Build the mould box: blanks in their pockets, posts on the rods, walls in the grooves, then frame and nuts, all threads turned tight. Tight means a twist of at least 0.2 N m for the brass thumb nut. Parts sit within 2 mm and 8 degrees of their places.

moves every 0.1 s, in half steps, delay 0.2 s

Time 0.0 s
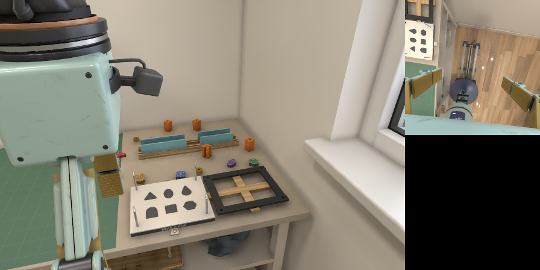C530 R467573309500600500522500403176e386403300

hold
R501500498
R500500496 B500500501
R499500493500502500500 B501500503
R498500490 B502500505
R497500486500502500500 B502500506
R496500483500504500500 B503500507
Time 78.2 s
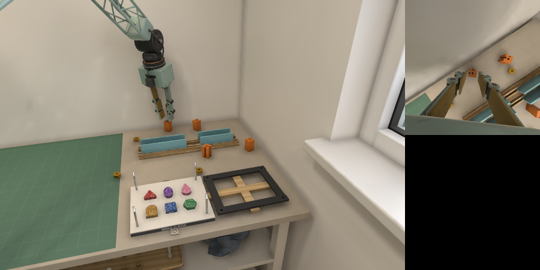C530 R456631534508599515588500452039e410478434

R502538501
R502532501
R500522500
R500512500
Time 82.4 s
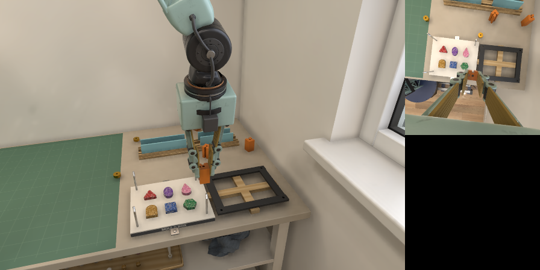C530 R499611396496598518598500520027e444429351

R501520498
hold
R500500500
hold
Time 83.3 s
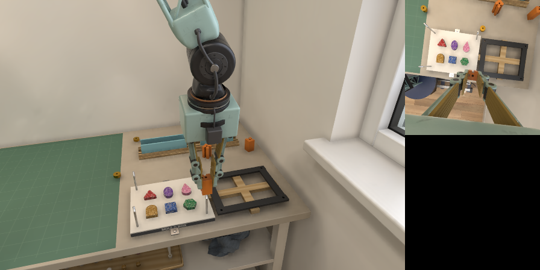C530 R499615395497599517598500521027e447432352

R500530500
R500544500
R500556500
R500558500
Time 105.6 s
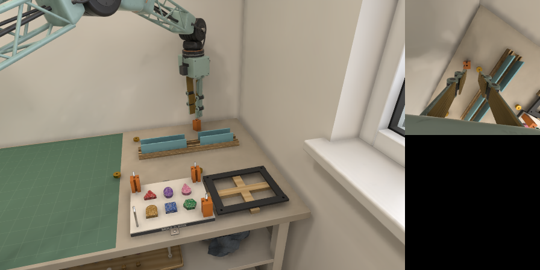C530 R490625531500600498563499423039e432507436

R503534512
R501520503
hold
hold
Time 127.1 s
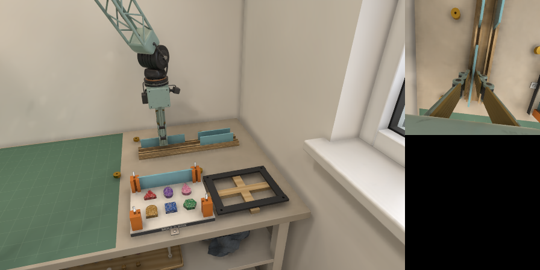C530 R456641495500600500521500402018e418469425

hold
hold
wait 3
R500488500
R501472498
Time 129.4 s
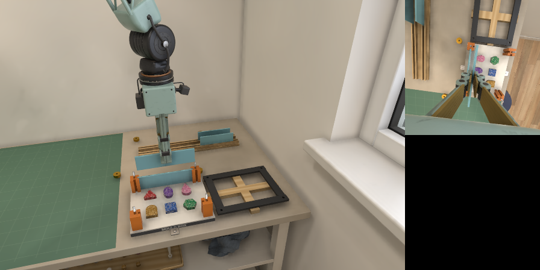C530 R470614419500600502521502402005e426429375

R518492395
R518514410
R514544436
R507562462
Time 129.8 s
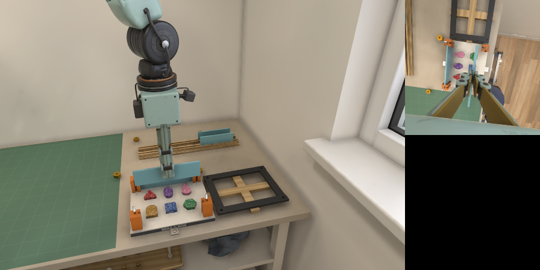C530 R474613396500600502521502402005e429424361

R503558484
R502538496
R502518501
hold
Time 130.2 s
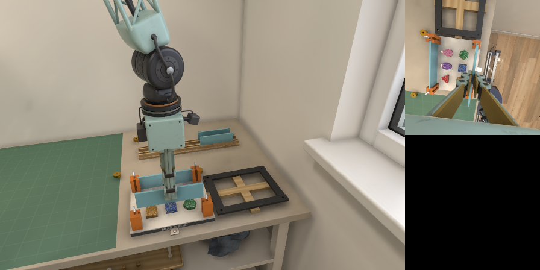C530 R475624391500600500521500402005e437430364

hold
hold
R500506500
R500512500
R500516500
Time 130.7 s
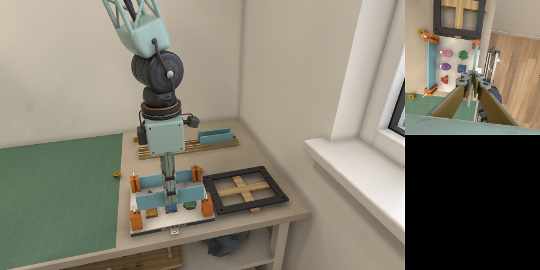C530 R475624391500600500521500402005e438431365

R500518500
R500528500
R500538500
R500544500
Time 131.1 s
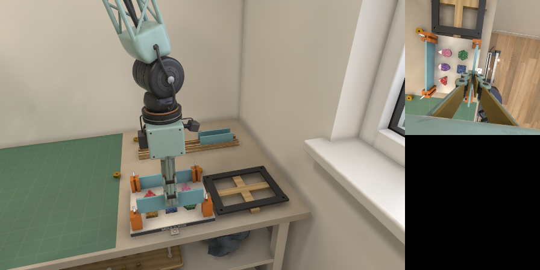C530 R475628391500600500521500402005e441435367

R500540500
R500530500
R500518500
hold
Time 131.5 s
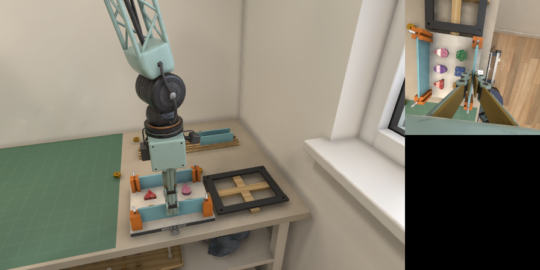C530 R475638391500600500521500402005e446441370

hold
hold
hold
R500500500500500500510
R500500500500500500508
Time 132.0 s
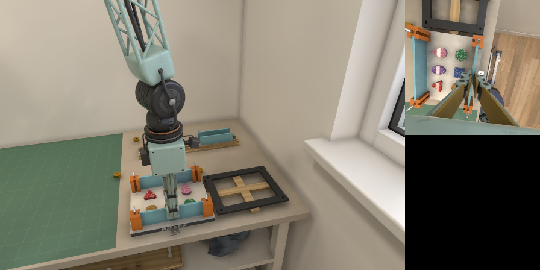C530 R475639391500600500521500402005e447441371

hold
hold
hold
hold
hold
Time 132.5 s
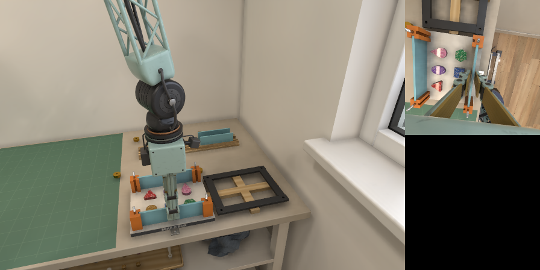C530 R475639391500600500521500402014e447441371

hold
R500488500
R500470500
R500444500
R501426503
R505430515
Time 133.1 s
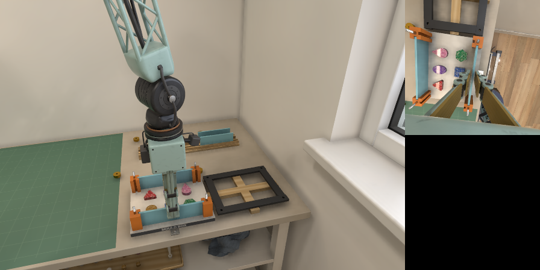C530 R475634391500600500521500402014e443437368

R512448533500500500503
R523474564
R532494589
R539504608
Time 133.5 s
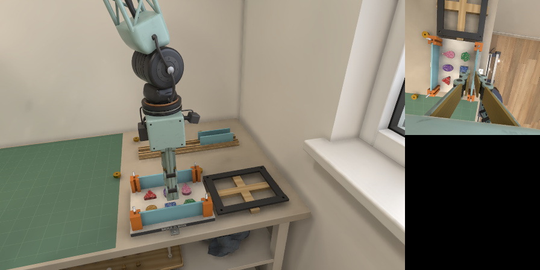C530 R477621396501600500521500402014e435430366

R541506613
R542502616
R542504617
R542504616
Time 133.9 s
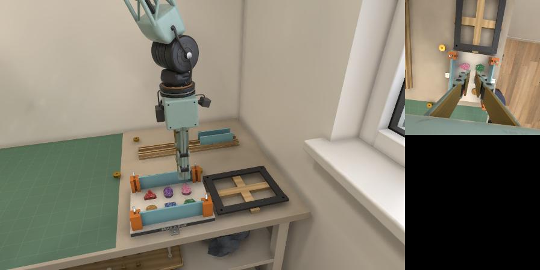C530 R485621418500600498521499402017e437439379

R542506617
R542506617
R542506617
R542504616
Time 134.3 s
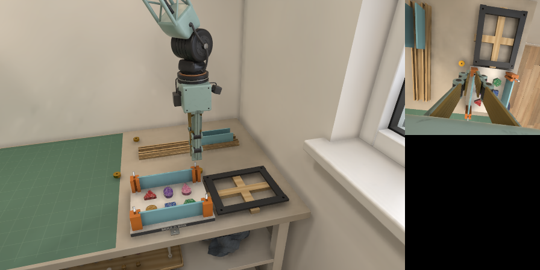C530 R494622444499600498521498402017e439450392

R542506616
R542506616
R542506616
R538506610
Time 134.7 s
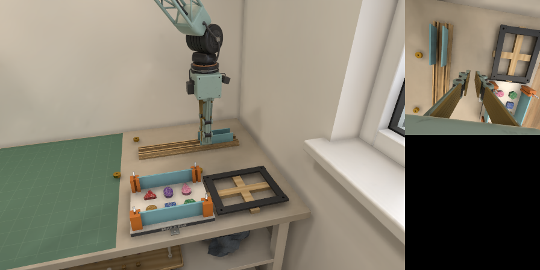C530 R503622469499600498521498402017e442465404

R537508598
R528518573
R517528546
R508532523
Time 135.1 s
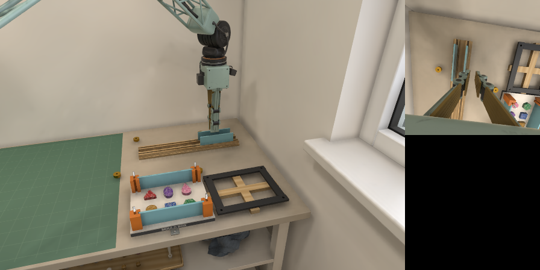C530 R511623491499600498521498402017e445483415

R504530506
R503518499
hold
hold
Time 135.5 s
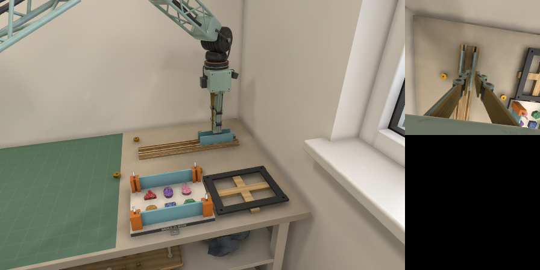C530 R512629495500600499521499402017e446487417

hold
hold
hold
hold
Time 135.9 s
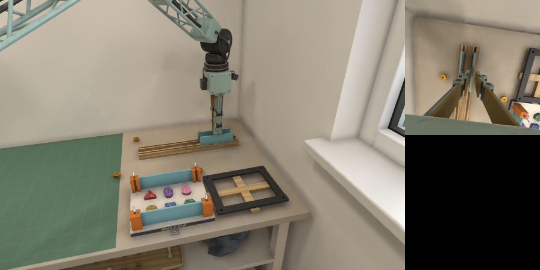C530 R512629495500600500521500402017e446487416

R499512502
R501526503
R501540503
R500544500
R500540500
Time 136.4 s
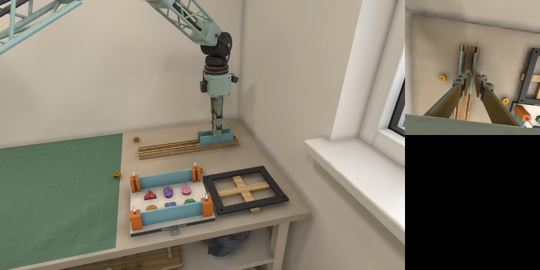C530 R512634495500600500521500402017e447490417

R500530500
R500516500
hold
hold
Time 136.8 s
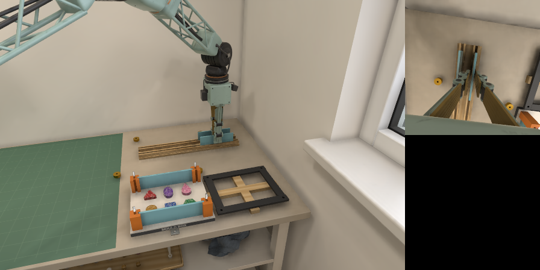C530 R512641495500600500521500402017e448494419

R500498500500498500483
hold
hold
hold
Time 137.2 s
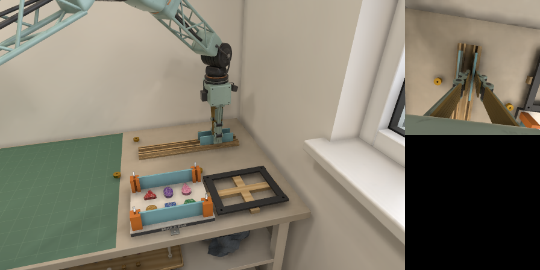C530 R512641495500600500522500402006e448494419

hold
hold
R500486500
R501472498
R499456493500498500500
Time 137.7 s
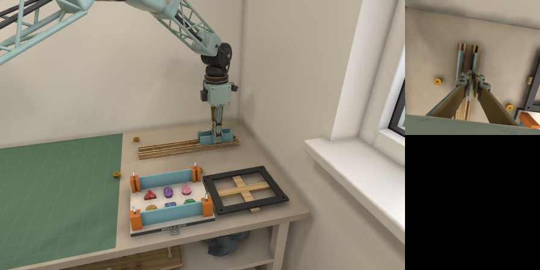C530 R512641495500600500522500402005e448493418

R496454483499492502500
R491460464499480502500
R488474441499466502500
R482480414499452502500
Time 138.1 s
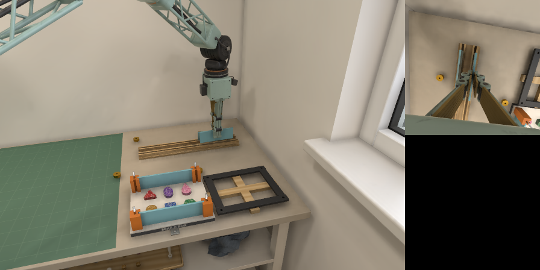C530 R512632493500600500526500403005e446484415

R477474395499442502500
R475470385497438501500
R474468383495434502500
R474470381495432502500
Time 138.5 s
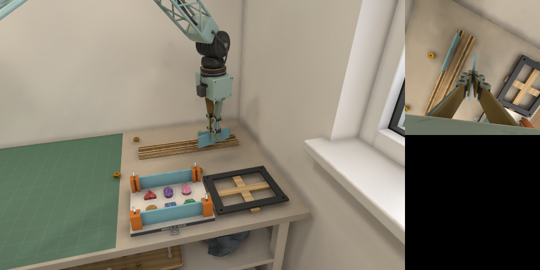C530 R508627473501600502560501420005e444465402

R475470379494432504500
R475470379494434504500
R476472381495434502500
R476472386495436502500
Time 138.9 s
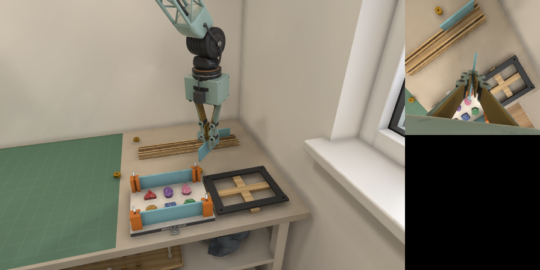C530 R502620447501600502592500461005e442448387

R477474395495442502500
R482482414495452502500
R487494434495462502500
R493524460495476502500
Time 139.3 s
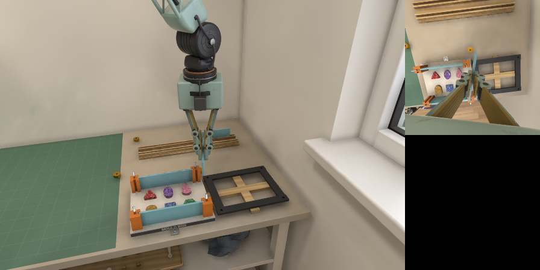C530 R497615423501600502600499505005e439437374

R497548481495488502500
R500552496
R501536498
R500516500
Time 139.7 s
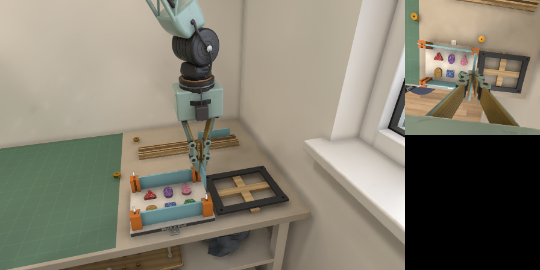C530 R495621416499600500598501521005e443440374

hold
hold
hold
hold
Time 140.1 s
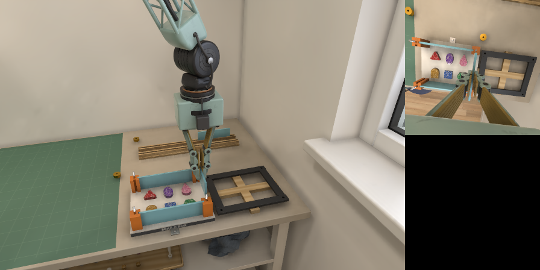C530 R495624416500600500598500521005e444442375

R501506498
R501514498
R500518500
R500518500
R500526500501500498500
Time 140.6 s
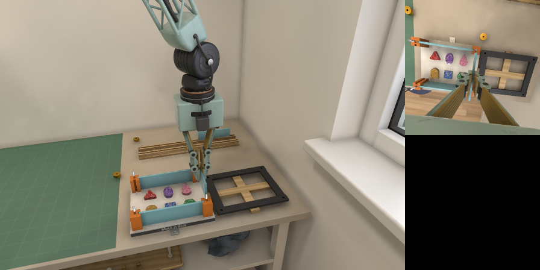C530 R495626415499600500598501521005e445443376

R502538501
R500544500
R500540500
R500528500
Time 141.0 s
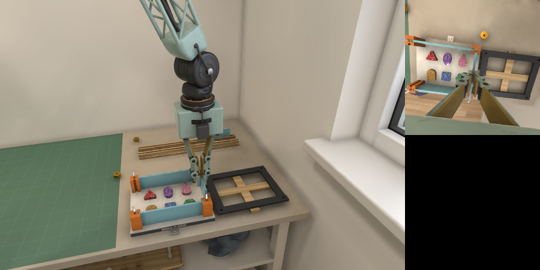C530 R495633415500600500598500521005e448448379

R500518500
R500508500
hold
hold
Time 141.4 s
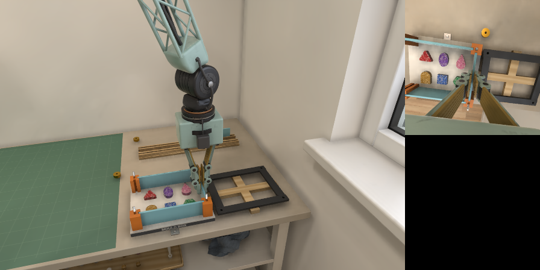C530 R495639415500600500598500521005e450451380

hold
R498500499500500500510
R500500500500500500508
hold
hold
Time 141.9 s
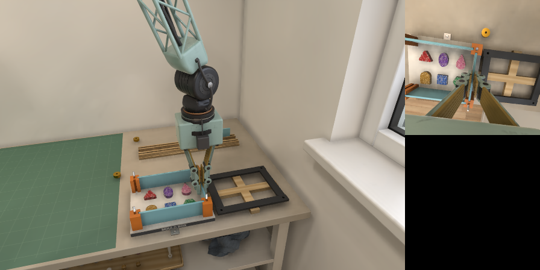C530 R495639415500600500598500521006e450451380

hold
hold
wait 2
R500486500
R500468500
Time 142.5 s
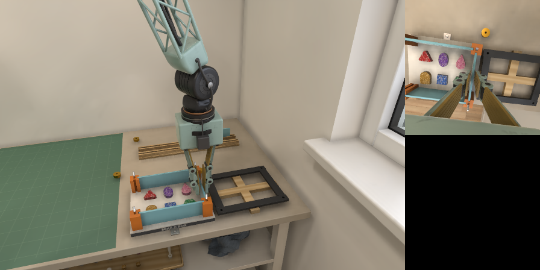C530 R495639415500600500598500521014e450451380

R499436502
R501416507500496500500
R504414526499486502500
R508432549499476502504
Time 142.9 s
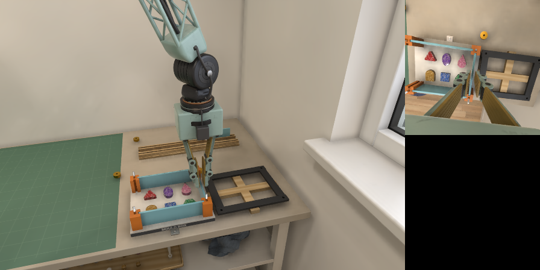C530 R495626416501600500598499522014e444443376

R514464580499462502500
R517490603499450502500
R521508620500442500500
R519514625500438500500
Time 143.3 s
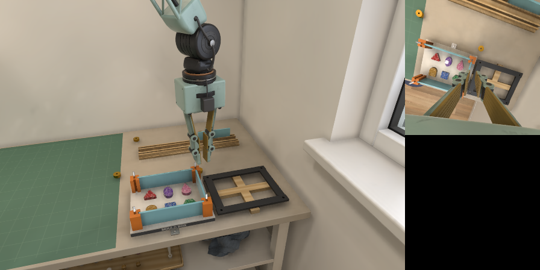C530 R498616431500600500588500547018e440443381

R520512628503436499500
R521514630504436500500
R520514628505438498500
R522514629505438498500
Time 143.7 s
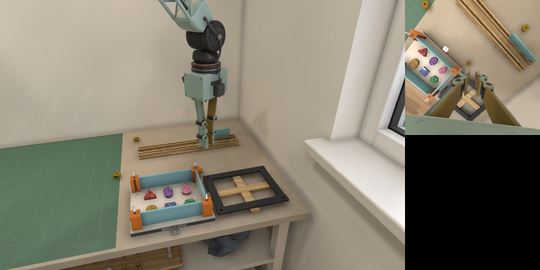C530 R502619458498600498557502582018e442456396

R522514629505436498500
R520516628505438498500
R519516621505442498500
R518516607505446498500
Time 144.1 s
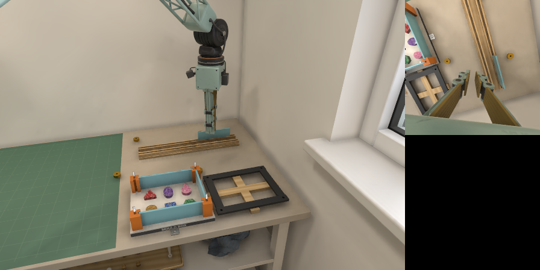C530 R507621486499600498513502599018e443474411

R514522584505458498500
R509530560505472498500
R505536535505484498500
R503534514
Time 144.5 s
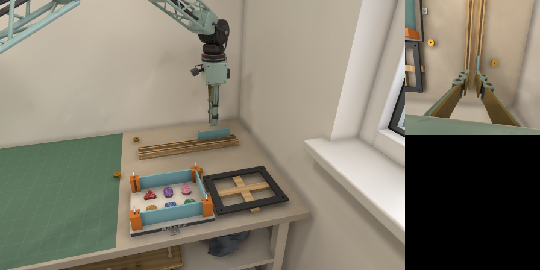C530 R510625504499600498482502598018e444492421

R501522503
R502508501505500498500
hold
R500500500
